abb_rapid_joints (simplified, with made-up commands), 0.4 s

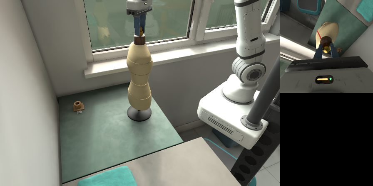R joints -49 16 75 0 89 -146, 398 393 467, 0 0 -100, -26 96 0, 25. Torso joints 497. Base. Camera -158 886 721, 59 -53 -61, -66 -75 0
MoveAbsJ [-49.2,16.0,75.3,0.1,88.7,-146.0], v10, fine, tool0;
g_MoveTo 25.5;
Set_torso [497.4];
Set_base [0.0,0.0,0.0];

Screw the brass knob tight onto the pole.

MoveAbsJ [-49.2,16.0,75.4,0.1,88.6,-116.6], v10, fine, tool0;
g_MoveTo 0.5;
Set_base [-0.2,0.0,0.0];
